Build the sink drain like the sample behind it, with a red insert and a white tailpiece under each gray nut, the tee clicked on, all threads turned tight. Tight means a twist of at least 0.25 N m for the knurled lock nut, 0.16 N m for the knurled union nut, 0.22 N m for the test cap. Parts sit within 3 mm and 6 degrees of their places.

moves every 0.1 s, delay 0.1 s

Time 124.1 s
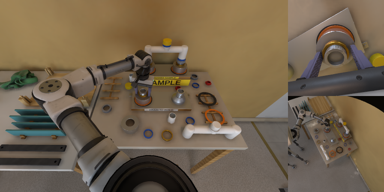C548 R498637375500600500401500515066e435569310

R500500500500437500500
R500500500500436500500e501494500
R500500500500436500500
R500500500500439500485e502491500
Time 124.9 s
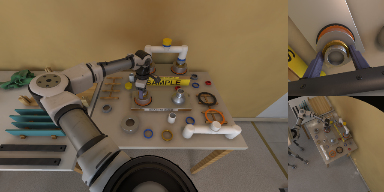C548 R498636375500600500473500404057e436564310

R500500500500560500500
R500500500500564500500
R500500500500564500494e499507500
R500500500500564500500
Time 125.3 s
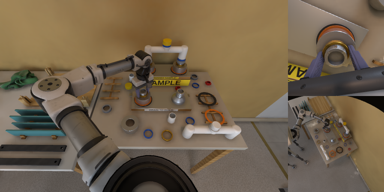C548 R498636375500600500411500454056e435567310

R500500500500564500500e500505501
R500500500499563500500
R499500500499563500500e500502500
R499500500500564500500
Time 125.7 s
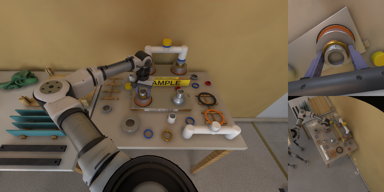C548 R498637375500600500409500541056e435570310

R499500500500564500500e499503499
R499500500500563500500
R499500500500563500500e500504501
R499500500499564500500
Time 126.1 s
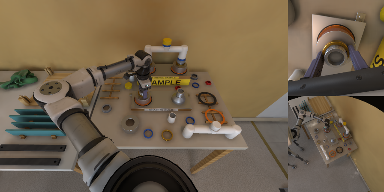C548 R498636375500600500475500597056e434570310

R499500500499564500500e500501500
R499500500499564500500
R499500500499563500500e500502500
R499500500499563500500
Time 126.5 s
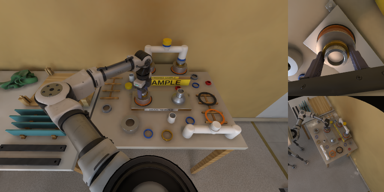C548 R498636375501600500569499573056e434573310

R499500500499564501500e501500501
R499500500499564501500
R499499500499564501500e501500501
R499499500500561501510
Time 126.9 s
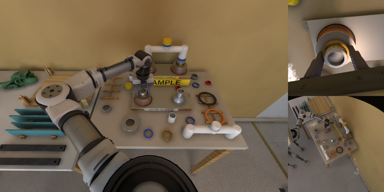C548 R498636375501600500600499491056e434573310

R499499500500547501500
R499499500500531501500e501498501
R500499500500516501500
hold
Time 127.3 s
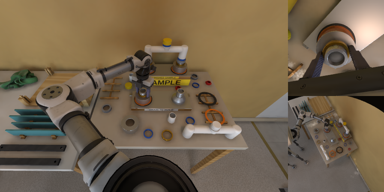C548 R498636375500600500584500446066e434574310

R500501500
hold
hold
hold
R500500500500475500500
